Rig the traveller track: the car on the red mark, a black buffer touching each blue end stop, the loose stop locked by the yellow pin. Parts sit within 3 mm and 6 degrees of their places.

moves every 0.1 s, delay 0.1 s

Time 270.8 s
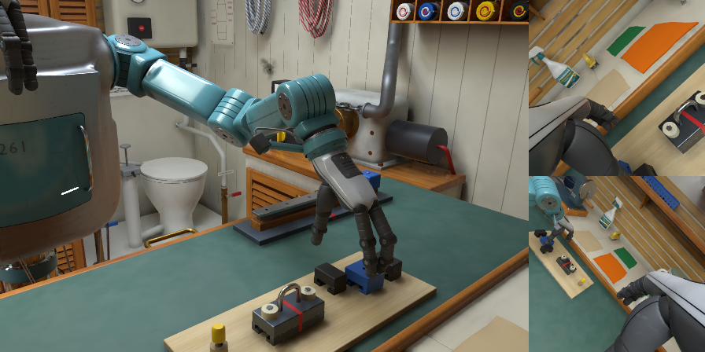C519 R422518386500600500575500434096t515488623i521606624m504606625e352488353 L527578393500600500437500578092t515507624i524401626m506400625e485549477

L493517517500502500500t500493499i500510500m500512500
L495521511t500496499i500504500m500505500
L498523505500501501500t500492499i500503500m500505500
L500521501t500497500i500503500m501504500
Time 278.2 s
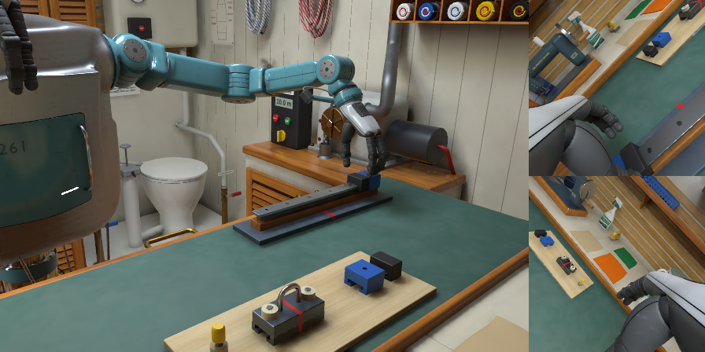C519 R422518387500600500575500434096t515488623i521606624m504606625e352488353 L551576487500600500440500580063t515493625i524414626m506415626e483542550

L480499447i499493500
L480501447t500504500i500496500
L480501447500499500500m500499500
L480501447
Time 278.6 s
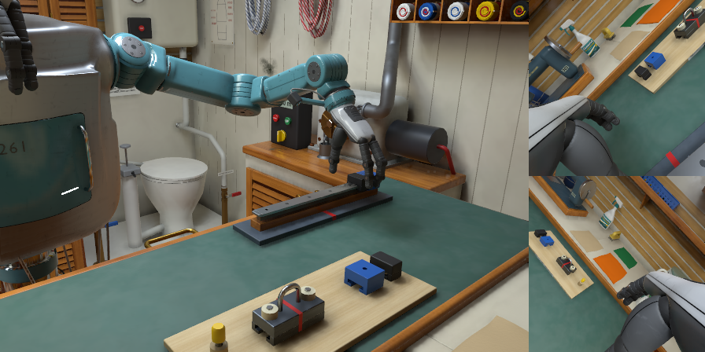C519 R422518387500600500575500434096t515488623i521606624m504606625e352488353 L542575465500600501440500580092t515507624i524401626m506399625e487548539

L480501447
L480502447e507507462
L480501447499500500500
L481501447499499500500
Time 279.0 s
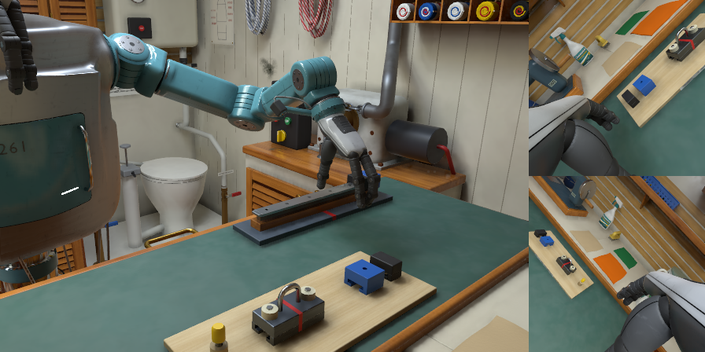C519 R422518386500600500575500434096t515488623i521606624m504606625e352488353 L534576443500600501439499579093t515507625i524399626m506399625e490553523

L481501447
L480501447
L480501447
L480501448
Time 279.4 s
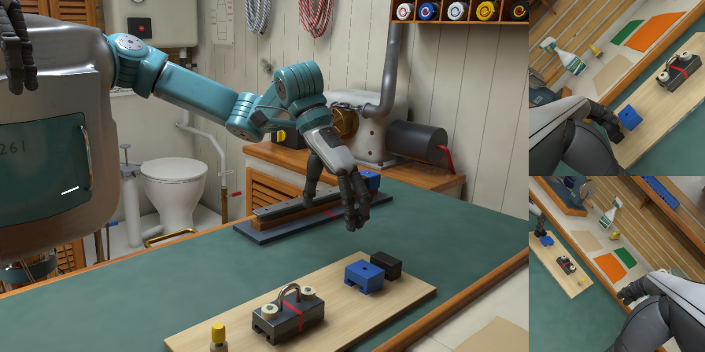C519 R422518386500600500575500434096t515488623i521606624m504606625e352488353 L525576420500600500438499579093t515507625i524399626m506399625e491555504

L480501448
L480501447500499499500
L481501447
L482501450499499500500
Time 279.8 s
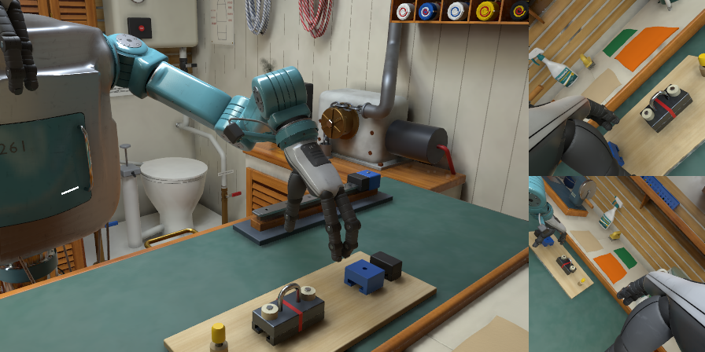C519 R422518387500600500575500434096t515488623i521606624m504606625e352488353 L516577398500600501438499578093t515507625i524399626m506399625e487553484

L483501455
L487501466
L492500478
L497500490
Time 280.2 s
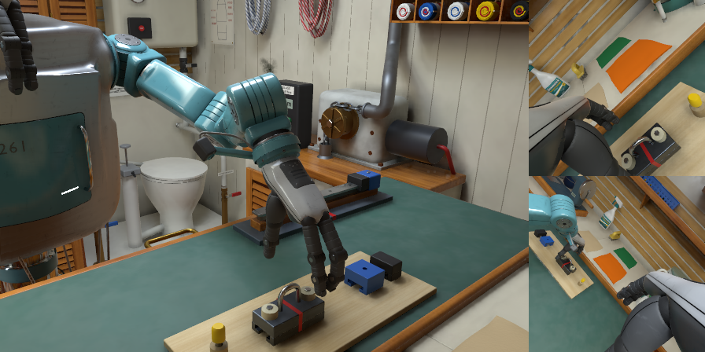C519 R422518386500600500575500434096t515488623i521606624m504606625e352488353 L509577379499600501437499578093t515507625i524399626m506399625e479548467

L499500497
hold
hold
L500513500t500499500i500502500m500503500
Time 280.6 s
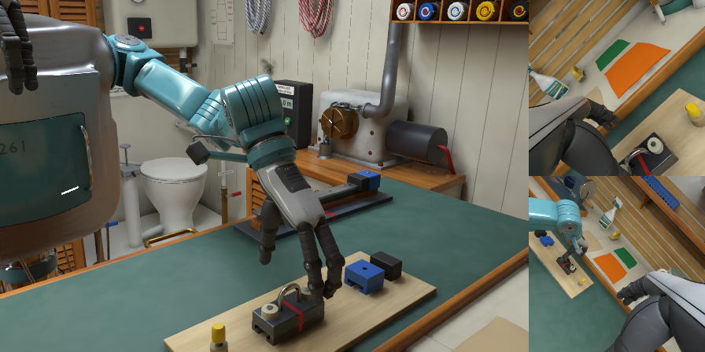C519 R422518387500600500575500434096t515488623i521606624m504606625e352488353 L508577377500600500437500578093t515507625i524399626m506399625e478548464

L500525500t500493500i500508500m500509500
L500531501t500489500i500511500m500512500
L500528501t500490499i500511499m500512500
L500521500t500491499i500510499m500512500e499507503
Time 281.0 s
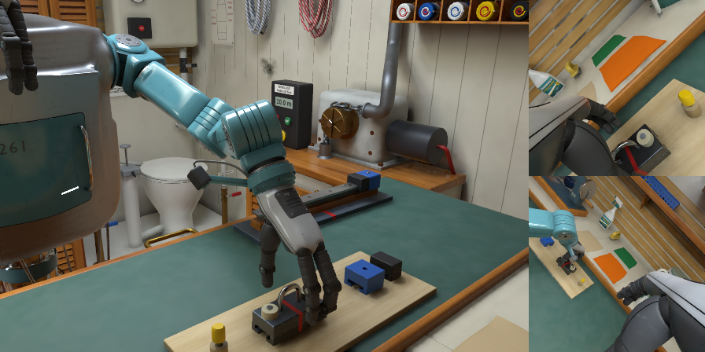C519 R422518386500600500575500434096t515488623i521606624m504606625e352488353 L508585377500600500437500578079t515501625i524407626m506407625e477552465

L500512500t500490500i500511500m500512500
L500506500t500488500i500513500m500512500
Lt500488500i500513500m500512500
Lt500490500i500511500m500510500
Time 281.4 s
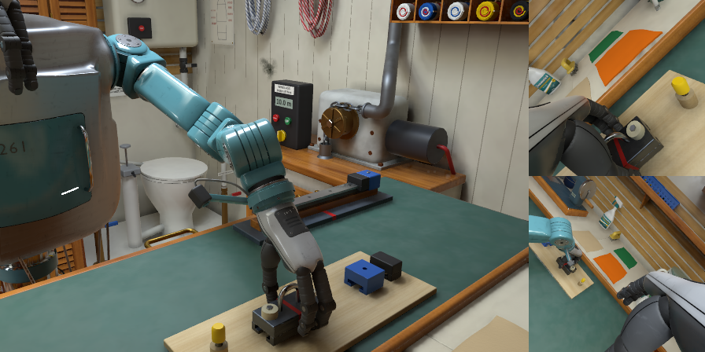C519 R422518386500600500575500434096t515488623i521606624m504606625e352488353 L508592377500600500437500578053t515489624i524420625m506421625e477554466

Lt500495500i500505500m500505500
Lt500498500i499501500m500502500
L500498501t501486498i499506499m500506498
L497489507t502475494i498511497m499511496
L494480515t502472493i499513497m499513495
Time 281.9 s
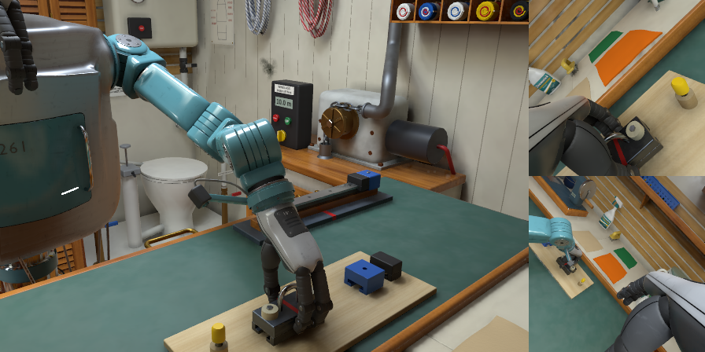C519 R422518386500600500575500434096t515488623i521606624m504606625e352488353 L508592377500600500437500578041t515483625i524428625m506428626e477554466

L488482531t502471492i498516496m499516494
L482491545500501500500
L479497553m500516495
L478497555t501473492m500515495e511515550
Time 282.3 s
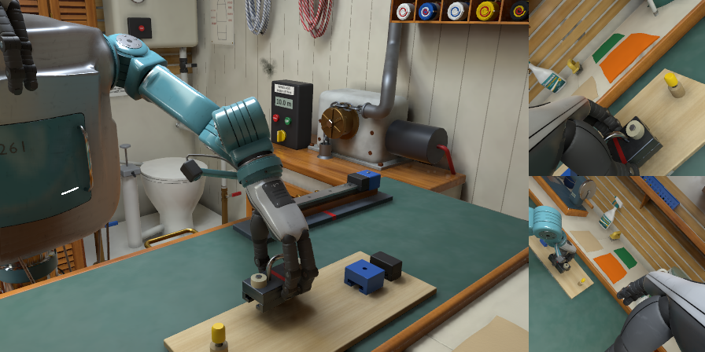C519 R422518386500600500575500434096t515488623i521606624m504606625e352488353 L503586389500600499438501578038t516481624i523428625m506429625e481559478

L478497555501501501500t501474493i499514497m500514496
L478497554t501475494
L478497554t501475494i499512497m500513496
L478498554501501500500t501476495
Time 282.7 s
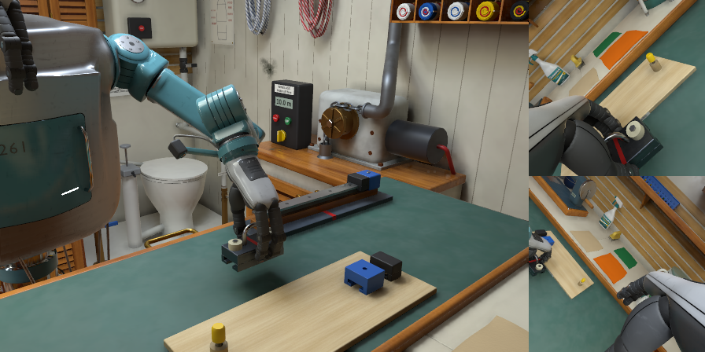C519 R422518386500600500575500434096t515488623i521606624m504606625e352488353 L494585412500600499439501579038t515482624i524429625m506429626e485565499

L479499551t501477495i499511497m499512496
L482499546t501478495
L489500534t502478495i499510498m499511496
L497501522
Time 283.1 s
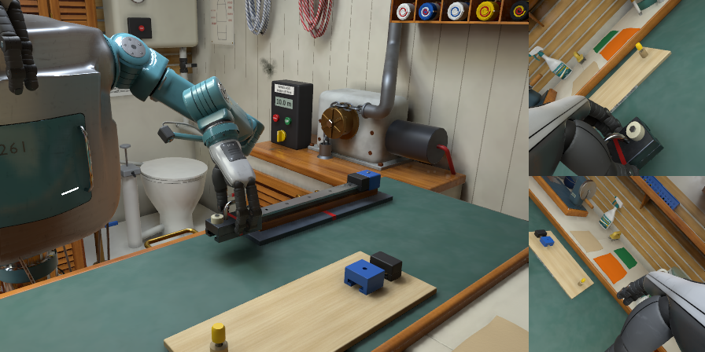C519 R422518387500600500575500434096t515488623i521606624m504606625e352488353 L487585431501600499439501579039t515483624i524429625m507429626e484565519

L501501511
Lt501477495
hold
hold
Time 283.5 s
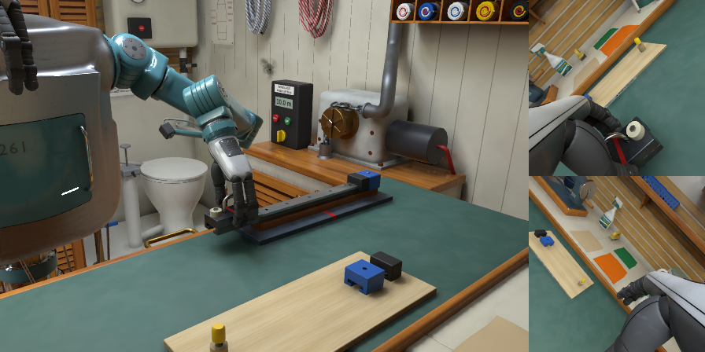C519 R422518386500600500575500434096t515488623i521606624m504606625e352488353 L485585440500600500439500579039t515482624i524429625m506429626e484564526

L502499501500501501500
L504499503499501501500
L506499505499500501500
L506499505
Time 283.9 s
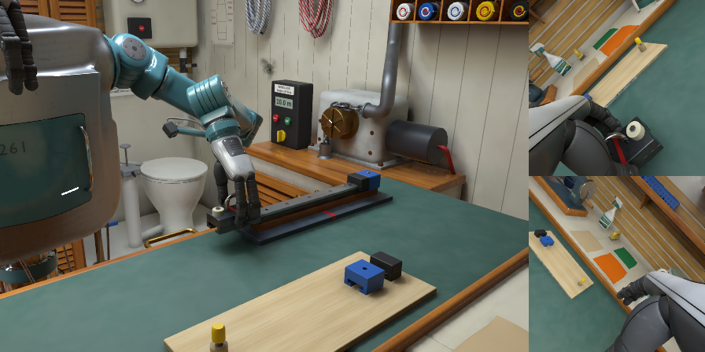C519 R422518386500600500575500434096t515488623i521606624m504606625e352488353 L486585440499600499440500580039t515482624i524429625m506429626e484564527

L507499505
L507499506
L512500509
L518500514
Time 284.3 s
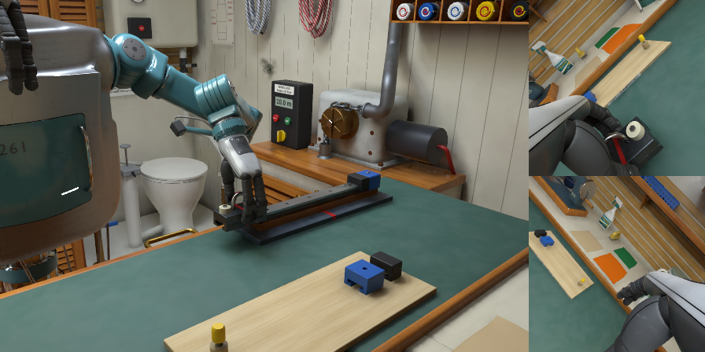C519 R422518386500600500575500434096t515488623i521606624m504606625e352488353 L489585443499600499440500580039t515482624i524429625m506429626e484562530

L527500521e498480529
L534499527
L538499530
L539499531
